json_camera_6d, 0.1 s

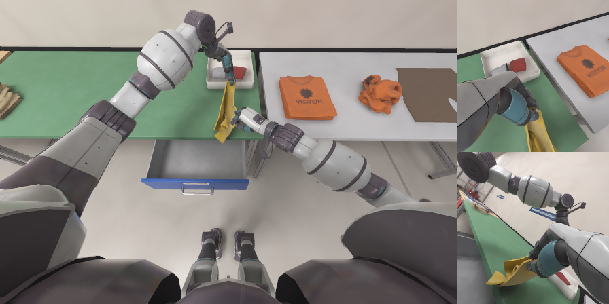R 34 -133 706, -46 -5 89, -56 -76 -33, 0, tips 22 49 153, 30 64 155, 6 55 151. L 16 -342 740, 34 75 57, -16 64 -75, 0, tips 22 -47 154, 30 -62 155, 6 -61 153. Base. Head 0 63. Camera 1514, 0 -45 -89
{"right": {"position": [0.034, -0.133, 0.706], "rotation": [-0.695, 0.643, -0.322, -0.556, -0.765, -0.325], "gripper": 0.000, "thumb": [0.022, 0.049, 0.153], "index": [0.030, 0.064, 0.155], "middle": [0.006, 0.055, 0.151]}, "left": {"position": [0.016, -0.342, 0.740], "rotation": [0.927, -0.162, -0.337, -0.160, 0.643, -0.749], "gripper": 0.000, "thumb": [0.022, -0.047, 0.154], "index": [0.030, -0.062, 0.155], "middle": [0.006, -0.061, 0.153]}, "base": [0.000, 0.000, 0.000], "head": [0.001, 1.099]}

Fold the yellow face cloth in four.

{"right": {"position": [0.032, -0.143, 0.686], "rotation": [-0.683, 0.652, -0.330, -0.570, -0.757, -0.318], "gripper": 0.000, "thumb": [0.026, 0.083, 0.137], "index": [0.028, 0.039, 0.144], "middle": [0.007, 0.051, 0.148]}, "left": {"position": [0.016, -0.354, 0.733], "rotation": [0.914, -0.177, -0.366, -0.182, 0.628, -0.757], "gripper": 0.000, "thumb": [0.026, -0.084, 0.138], "index": [0.028, -0.038, 0.143], "middle": [0.007, -0.052, 0.149]}, "base": [0.000, 0.000, 0.000], "head": [0.001, 1.099]}
